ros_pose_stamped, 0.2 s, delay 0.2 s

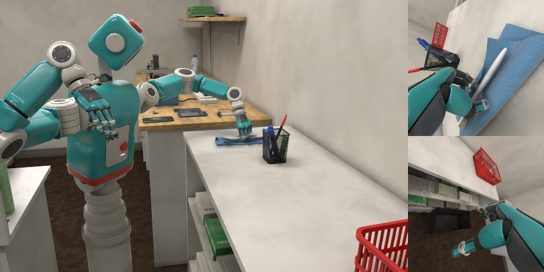R 289 -211 194, 0 0 -100, 100 0 0, 63, tips 10 -8 81, 14 69 82, 3 70 83, -8 70 80, -19 69 68. L 316 381 9, 11 10 -99, -68 73 0, 3, tips 11 -19 72, 12 -34 72, 4 -29 43, -7 -28 38, -14 -27 35. Camera 847 -656 409, -53 79 -32, 83 56 0
right_pose: {position: {x: 0.2886, y: -0.2107, z: 0.1945}, orientation: {x: -0.707, y: -0.707, z: 0.001, w: 0.001}}
right_gripper: {position: 0.0634}
right_thumb: {thumb_x: 0.0098, thumb_y: -0.0076, thumb_z: 0.0813}
right_index: {index_x: 0.0139, index_y: 0.0694, index_z: 0.0821}
right_middle: {middle_x: 0.0026, middle_y: 0.0699, middle_z: 0.0827}
right_ring: {ring_x: -0.0083, ring_y: 0.0701, ring_z: 0.0803}
right_little: {little_x: -0.0186, little_y: 0.0686, little_z: 0.0676}
left_pose: {position: {x: 0.3155, y: 0.3814, z: 0.0090}, orientation: {x: -0.367, y: 0.927, z: 0.028, w: 0.069}}
left_gripper: {position: 0.0030}
left_thumb: {thumb_x: 0.0115, thumb_y: -0.0190, thumb_z: 0.0721}
left_index: {index_x: 0.0124, index_y: -0.0345, index_z: 0.0724}
left_middle: {middle_x: 0.0043, middle_y: -0.0294, middle_z: 0.0430}
left_ring: {ring_x: -0.0066, ring_y: -0.0279, ring_z: 0.0384}
left_little: {little_x: -0.0144, little_y: -0.0275, little_z: 0.0349}

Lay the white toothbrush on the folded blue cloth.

right_pose: {position: {x: 0.2889, y: -0.2106, z: 0.1944}, orientation: {x: -0.707, y: -0.707, z: 0.001, w: 0.002}}
left_pose: {position: {x: 0.3152, y: 0.3810, z: 0.0091}, orientation: {x: -0.367, y: 0.927, z: 0.028, w: 0.070}}
left_gripper: {position: 0.0168}
left_thumb: {thumb_x: 0.0104, thumb_y: -0.0106, thumb_z: 0.0722}
left_index: {index_x: 0.0104, index_y: -0.0482, index_z: 0.0724}
left_middle: {middle_x: 0.0043, middle_y: -0.0284, middle_z: 0.0461}
left_ring: {ring_x: -0.0066, ring_y: -0.0279, ring_z: 0.0404}
left_little: {little_x: -0.0144, little_y: -0.0265, little_z: 0.0369}
